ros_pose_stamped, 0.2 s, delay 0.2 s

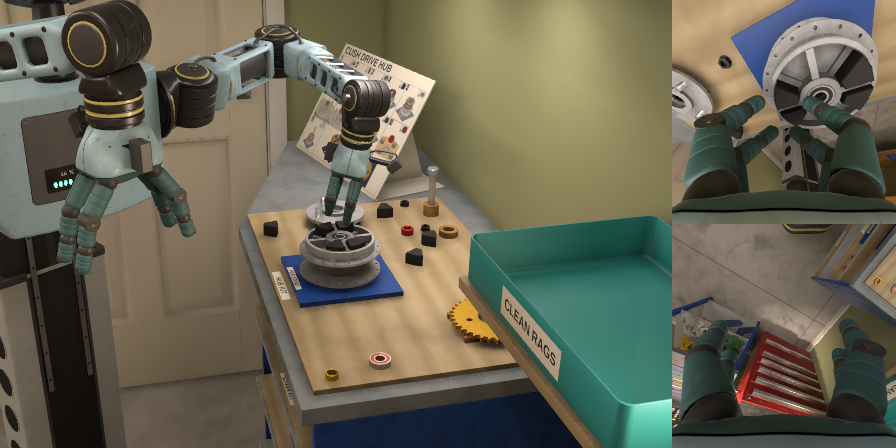R 560 -192 372, 0 0 -100, 0 100 0, 112, tips 19 -66 131, 19 66 131, -19 66 131, -19 -66 131. L 268 420 131, -16 -12 -98, 60 -80 0, 38, tips 18 27 131, 19 -27 131, -19 -14 128, -19 14 128. Base. Camera 1347 -639 785, -65 64 -41, 70 72 0
right_pose: {position: {x: 0.5599, y: -0.1916, z: 0.3719}, orientation: {x: 0.000, y: -1.000, z: 0.001, w: 0.001}}
right_gripper: {position: 0.1117}
right_thumb: {thumb_x: 0.0186, thumb_y: -0.0659, thumb_z: 0.1312}
right_index: {index_x: 0.0186, index_y: 0.0657, index_z: 0.1312}
right_middle: {middle_x: -0.0186, middle_y: 0.0657, middle_z: 0.1312}
right_ring: {ring_x: -0.0186, ring_y: -0.0657, ring_z: 0.1312}
left_pose: {position: {x: 0.2684, y: 0.4202, z: 0.1312}, orientation: {x: 0.944, y: 0.313, z: -0.098, w: 0.033}}
left_gripper: {position: 0.0376}
left_thumb: {thumb_x: 0.0184, thumb_y: 0.0267, thumb_z: 0.1308}
left_index: {index_x: 0.0186, index_y: -0.0272, index_z: 0.1311}
left_middle: {middle_x: -0.0186, middle_y: -0.0138, middle_z: 0.1281}
left_ring: {ring_x: -0.0186, ring_y: 0.0140, ring_z: 0.1280}
base: {forward: 0.0000, left: 0.0000, turn_left: 0.000}

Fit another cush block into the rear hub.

right_pose: {position: {x: 0.5604, y: -0.1911, z: 0.3717}, orientation: {x: 0.000, y: -1.000, z: 0.000, w: 0.001}}
left_pose: {position: {x: 0.3207, y: 0.5038, z: 0.1303}, orientation: {x: 0.968, y: 0.228, z: -0.100, w: 0.025}}
left_gripper: {position: 0.0617}
left_thumb: {thumb_x: 0.0184, thumb_y: 0.0387, thumb_z: 0.1308}
left_index: {index_x: 0.0186, index_y: -0.0391, index_z: 0.1311}
left_middle: {middle_x: -0.0186, middle_y: -0.0377, middle_z: 0.1311}
left_ring: {ring_x: -0.0186, ring_y: 0.0389, ring_z: 0.1307}
